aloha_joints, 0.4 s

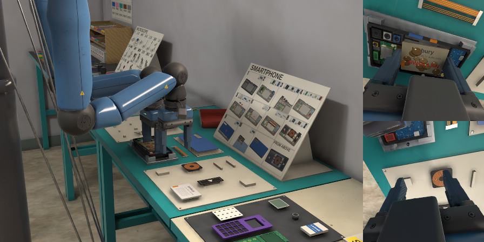R joints -11 -8 118 0 -110 -79, 370 -157 68, 0 0 -100, 100 0 0, 70. L joints -41 0 103 0 -103 46, 350 -17 33, 0 0 -100, 8 -100 0, 79. Torso joints 703. Base. Camera -170 -1396 585, 39 87 -31, 91 -41 0
[-0.710, 0.006, 1.792, 0.000, -1.798, 0.795, 0.84, -0.197, -0.141, 2.055, 0.003, -1.916, -1.372, 0.74, 0.703, 0.000, 0.000, 0.000]

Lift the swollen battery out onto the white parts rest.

[-0.711, 0.005, 1.828, 0.001, -1.834, 0.794, 0.81, -0.197, -0.142, 2.059, 0.003, -1.920, -1.372, 0.74, 0.702, 0.000, 0.000, 0.000]
